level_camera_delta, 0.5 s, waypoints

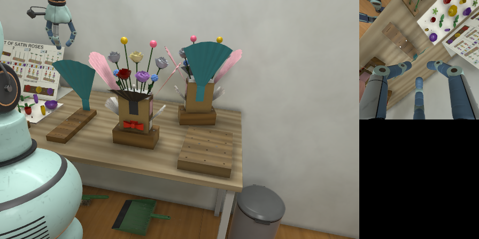R -453 260 1058, -12 98 14, -12 -15 98, 38, tips 0 -27 146, 23 14 146, -23 14 146. Base. Camera 570, 3 47 88, 100 -7 0

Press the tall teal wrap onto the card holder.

R555539486524529520499t500500500i500500500m500500500 B500500500
